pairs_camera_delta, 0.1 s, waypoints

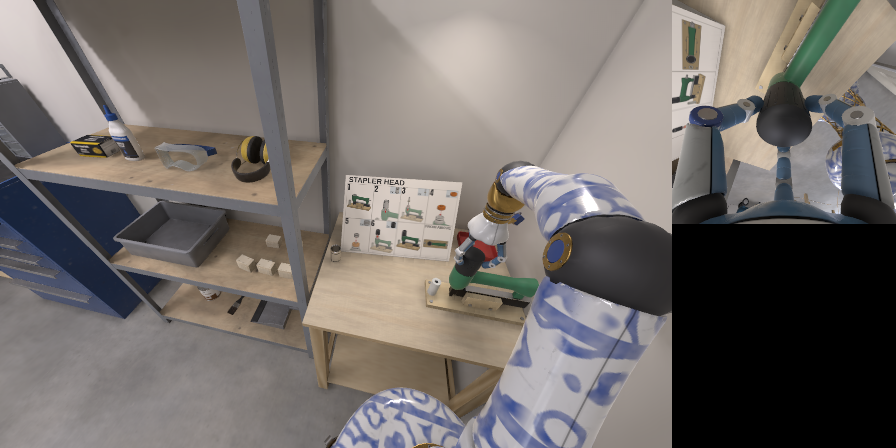R 380 92 672, 0 74 67, -20 66 -73, 55, tips 0 -35 146, 30 18 146, -32 18 147. Head 18 42. Camera 732, 0 -74 -67

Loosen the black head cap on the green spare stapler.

position x=+0 y=+0 z=+0 rotation rx=+0.0 ry=-0.5 rz=-0.7 grip=-18 thumb thumb_x=+0 thumb_y=+20 thumb_z=-8 index index_x=-26 index_y=-15 index_z=-12 middle middle_x=+27 middle_y=-16 middle_z=-13
